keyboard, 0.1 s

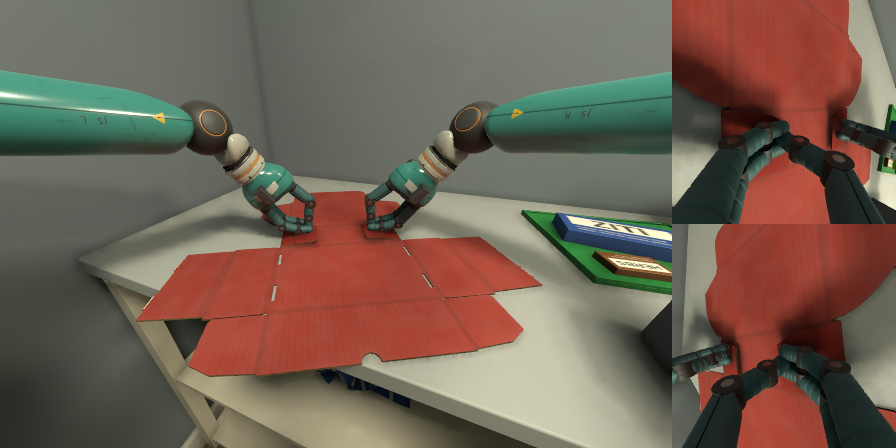R 76 215 418, -57 79 24, 82 57 4, 0, tips 0 -2 142, 12 3 146, -12 2 146. L -59 215 410, 54 79 29, 82 -57 5, 0, tips 0 1 142, 12 -2 146, -12 -2 146. Base. Head 0 28. Camera 1063, 0 47 88, 100 0 0

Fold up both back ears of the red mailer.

R> d1 r4 L> a1 r4 thumb 0 0 -1
